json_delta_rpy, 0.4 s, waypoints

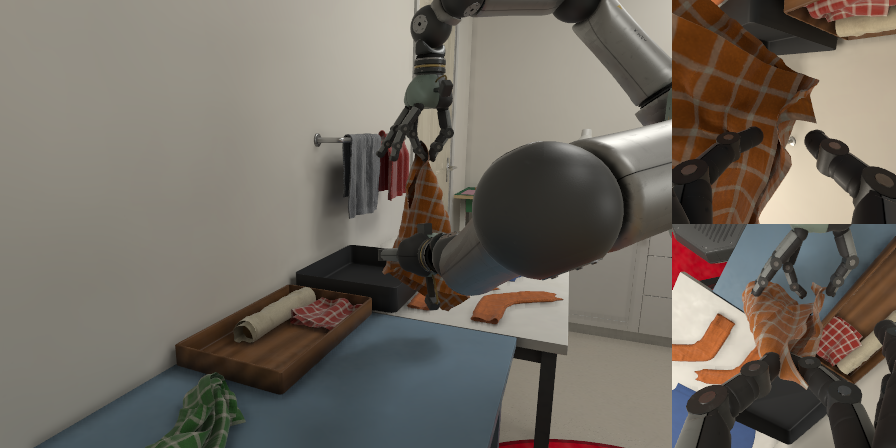R 534 -49 411, 0 -1 -100, 76 64 0, 0, tips 0 -10 145, 23 77 145, 0 3 148, -23 89 140. L 561 12 219, 62 -76 -21, 77 63 0, 33, tips 0 26 145, 23 -103 129, 0 -25 147, -23 -103 129. Camera 283 869 448, 43 -88 -19, -90 -44 0

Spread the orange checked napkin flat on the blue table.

{"right": {"thumb": {"thumb_x": 0.0, "thumb_y": 11.1, "thumb_z": -6.0}, "index": {"index_x": 0.0, "index_y": 0.1, "index_z": -0.1}, "middle": {"middle_x": 0.0, "middle_y": -19.1, "middle_z": -10.4}, "ring": {"ring_x": 0.0, "ring_y": 0.9, "ring_z": -0.7}}, "left": {"position": {"x": 6.0, "y": -5.3, "z": 0.4}, "rotation": {"roll": -0.1, "pitch": 0.1, "yaw": -4.8}, "grip": 0.27, "thumb": {"thumb_x": 0.0, "thumb_y": 0.4, "thumb_z": 0.1}, "index": {"index_x": 0.0, "index_y": 0.7, "index_z": 0.3}, "middle": {"middle_x": 0.0, "middle_y": -0.5, "middle_z": 0.5}, "ring": {"ring_x": 0.0, "ring_y": -0.3, "ring_z": -0.5}}}
